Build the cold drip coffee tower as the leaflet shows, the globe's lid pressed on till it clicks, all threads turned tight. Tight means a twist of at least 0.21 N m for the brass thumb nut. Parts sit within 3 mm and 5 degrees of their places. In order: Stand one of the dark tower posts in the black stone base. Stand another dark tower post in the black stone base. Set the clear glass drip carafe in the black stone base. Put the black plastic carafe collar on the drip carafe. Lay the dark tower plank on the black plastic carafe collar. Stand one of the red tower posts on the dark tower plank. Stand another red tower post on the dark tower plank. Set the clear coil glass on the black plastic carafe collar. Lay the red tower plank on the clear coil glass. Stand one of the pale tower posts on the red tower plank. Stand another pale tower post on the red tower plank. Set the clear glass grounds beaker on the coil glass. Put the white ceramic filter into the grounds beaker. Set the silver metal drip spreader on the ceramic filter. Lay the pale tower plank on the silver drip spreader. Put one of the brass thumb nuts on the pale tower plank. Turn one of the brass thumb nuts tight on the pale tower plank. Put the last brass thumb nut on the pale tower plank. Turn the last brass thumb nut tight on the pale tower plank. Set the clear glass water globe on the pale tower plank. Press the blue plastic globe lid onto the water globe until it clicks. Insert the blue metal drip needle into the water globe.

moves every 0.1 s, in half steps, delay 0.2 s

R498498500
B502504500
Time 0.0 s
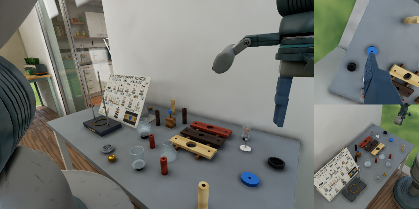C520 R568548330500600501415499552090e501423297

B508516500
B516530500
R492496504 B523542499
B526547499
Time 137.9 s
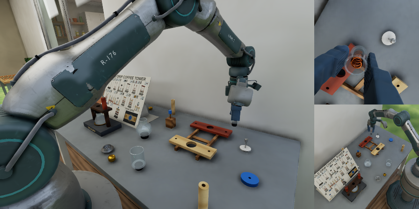C520 R575579404501600500466500406032e506478351

R396448532500494502500
R396448532500494502500
R395448530500494502500
R396448532500494502500
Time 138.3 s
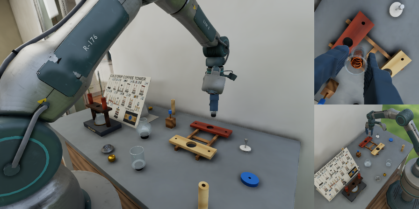C520 R554569411501600500470500404032e493464351

R396448532500494502500
R396450532500494502500
R396450532500494500500
R395450530500494500500
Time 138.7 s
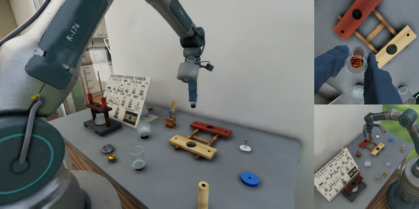C520 R533559418500600500474500403032e479455350

R397448529500494502500
R399448531500494502500
R398450531500494502500
R398450531500494502500
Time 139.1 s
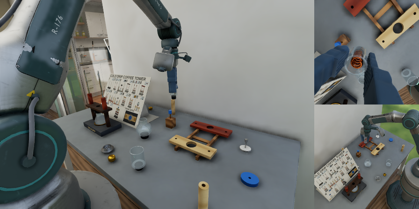C520 R511549424500600500478500402032e467449348

R397450529500494502500
R398448531500494502500
R398448531
R397450529500494502500
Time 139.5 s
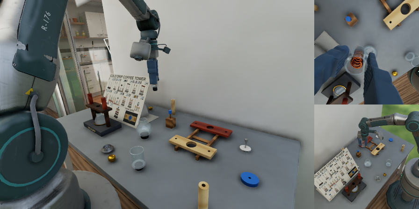C520 R490539431500600499483499402032e457445347

R399450529500494502500
R399450529502494502500
R399448531502494500500
R398450531500494500500
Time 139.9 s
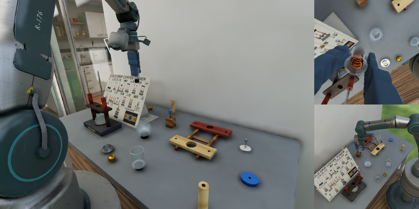C520 R469529437500600499486499401032e449444347

R398450531500494502500
R399450529500494502500
R399450529502494502500
R397454529502494502500
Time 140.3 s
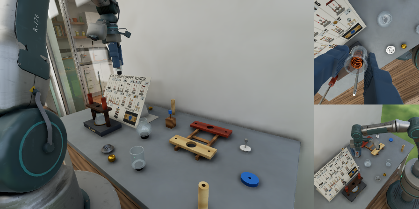C520 R447519444500600499491499400032e442445349

R398462531
R397482529500494502500
R403508529500494502500
R421544522
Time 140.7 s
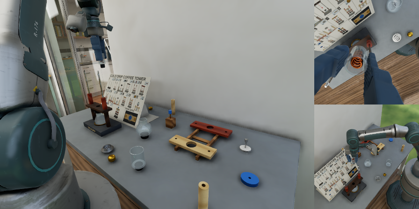C520 R426511451500600499494499400032e435448355

R443574515502496502500
R466598506
R484608501
R496612498
